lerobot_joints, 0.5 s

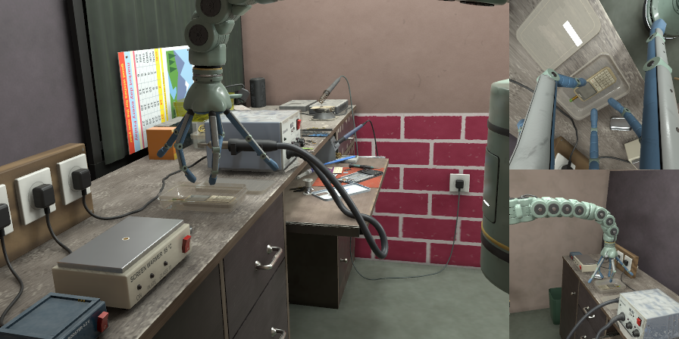R joints -4 27 3 4 -1 26 -92, 684 -9 71, 7 0 -100, 0 100 0, 58, tips 0 -35 191, 134 -43 170, 21 29 191, -21 29 191, -135 -44 168. Torso joints 143. Camera 239 988 361, 31 -92 -25, -95 -31 -5
{"j1.pos": -3.8, "j2.pos": 26.7, "j3.pos": 3.0, "j4.pos": 4.4, "j5.pos": -1.0, "j6.pos": 26.0, "j7.pos": -91.9, "grip.pos": 32, "thumb_x.pos": 0.0, "thumb_y.pos": -35.2, "thumb_z.pos": 191.4, "index_x.pos": 133.6, "index_y.pos": -43.4, "index_z.pos": 170.0, "middle_x.pos": 20.8, "middle_y.pos": 28.6, "middle_z.pos": 191.5, "ring_x.pos": -20.9, "ring_y.pos": 28.7, "ring_z.pos": 191.4, "little_x.pos": -135.3, "little_y.pos": -44.0, "little_z.pos": 168.4, "t1.pos": 143.5}

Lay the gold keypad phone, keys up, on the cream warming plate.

{"j1.pos": -9.9, "j2.pos": 24.8, "j3.pos": 7.9, "j4.pos": 10.4, "j5.pos": -4.1, "j6.pos": 18.7, "j7.pos": -93.1, "grip.pos": 32, "thumb_x.pos": 0.0, "thumb_y.pos": -35.0, "thumb_z.pos": 191.4, "index_x.pos": 138.4, "index_y.pos": -45.4, "index_z.pos": 165.2, "middle_x.pos": 20.5, "middle_y.pos": 29.2, "middle_z.pos": 191.5, "ring_x.pos": -20.6, "ring_y.pos": 28.9, "ring_z.pos": 191.8, "little_x.pos": -139.1, "little_y.pos": -45.5, "little_z.pos": 164.8, "t1.pos": 143.2}
